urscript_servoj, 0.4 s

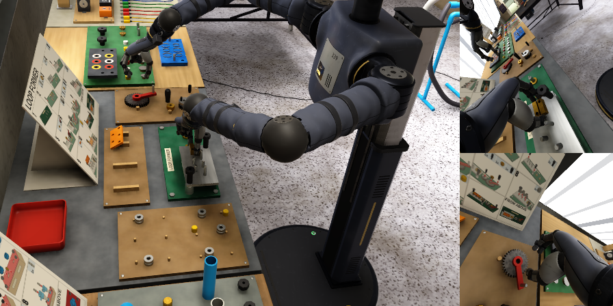R joints 94 59 -104 94 58 -58 64, 623 -362 101, 0 1 -100, 96 -30 0, 42, tips 15 18 124, 24 75 125, 6 75 125, -10 40 66, -21 39 60. L joints 89 29 -105 96 108 -41 -33, 483 -4 55, -2 0 -100, -1 100 0, 35, tips 14 -20 124, 24 -70 126, 6 -71 126, -10 -42 56, -22 -42 51. Torso joints 708. Base. Camera 685 1109 890, -21 -77 -60, -97 21 8
servoj([1.6336, 1.0380, -1.8160, 1.6345, 1.0113, -1.0128, 1.1150]) # right
rq_move(144) # right
set_thumb([0.015, 0.018, 0.124]) # right
set_index([0.024, 0.075, 0.125]) # right
set_middle([0.006, 0.075, 0.125]) # right
set_ring([-0.010, 0.040, 0.066]) # right
set_little([-0.021, 0.039, 0.060]) # right
servoj([1.5476, 0.5064, -1.8400, 1.6774, 1.8787, -0.7225, -0.5736]) # left
rq_move(161) # left
set_thumb([0.014, -0.020, 0.124]) # left
set_index([0.024, -0.070, 0.126]) # left
set_middle([0.006, -0.071, 0.126]) # left
set_ring([-0.010, -0.042, 0.056]) # left
set_little([-0.022, -0.042, 0.051]) # left
set_torso([0.708])
set_base([0.000, 0.000, 0.0000])

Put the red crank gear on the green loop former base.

servoj([1.5924, 0.8031, -1.8325, 1.4949, 0.9570, -1.4405, 1.8032]) # right
rq_move(145) # right
set_middle([0.006, 0.076, 0.125]) # right
set_ring([-0.010, 0.041, 0.065]) # right
servoj([1.6891, 0.6294, -1.8497, 1.7951, 1.8620, -0.7365, -0.3974]) # left
rq_move(133) # left
set_thumb([0.015, -0.016, 0.124]) # left
set_index([0.024, -0.078, 0.126]) # left
set_middle([0.006, -0.077, 0.125]) # left
set_ring([-0.010, -0.041, 0.061]) # left
set_little([-0.021, -0.040, 0.056]) # left
set_base([0.000, 0.000, 0.0003])
